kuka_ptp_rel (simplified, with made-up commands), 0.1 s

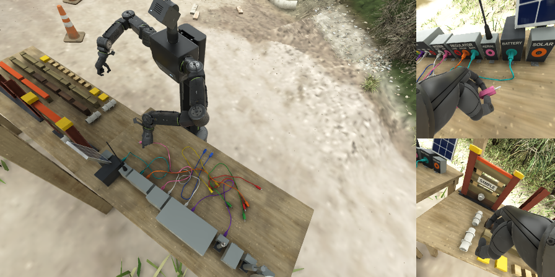R joints 106 106 -114 130 79 -47 27, 387 -350 171, -2 26 -97, 100 8 0, 15, tips 14 20 91, 14 59 92, 6 37 62, -8 34 56, -18 33 50. L joints 83 55 -105 113 47 -70 129, 517 221 83, 11 -36 -93, -62 -75 22, 3, tips 14 -28 90, 16 -49 91, 5 -38 53, -8 -36 47, -18 -35 43. Torso joints 751. Base. Camera 754 871 1182, -43 -31 -85, -69 72 9

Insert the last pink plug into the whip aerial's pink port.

R: PTP_REL {A1 0.02, A2 0.01, A3 0.05, A4 0.00, A5 0.07, A6 -0.06, A7 -0.03}
R: GRIP(15.1)
L: PTP_REL {A1 0.10, A2 -0.96, A3 0.31, A4 -2.13, A5 1.67, A6 -1.13, A7 2.20}
L: GRIP(0.0)
